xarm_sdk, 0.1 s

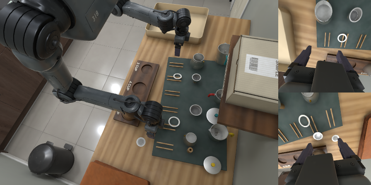R 312 -242 166, 0 0 -100, 1 -100 0, 86. L 308 248 168, 0 0 -100, 0 -100 0, 87. Base. Camera 413 -432 970, -26 38 -89, 93 34 -13
right.set_servo_cartesian([311.8, -242.1, 165.9, 179.8, 0.1, 0.4])
right.set_gripper_position(777)
left.set_servo_cartesian([307.6, 247.7, 168.0, -179.8, 0.0, 0.3])
left.set_gripper_position(786)
base.move(0.0, 0.0, 0.0)

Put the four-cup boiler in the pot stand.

right.set_servo_cartesian([311.9, -242.0, 165.9, 179.8, 0.1, 0.4])
left.set_servo_cartesian([315.5, 249.2, 165.0, -179.8, 0.0, 0.3])
left.set_gripper_position(741)
base.move(0.1, 0.2, 0.0)
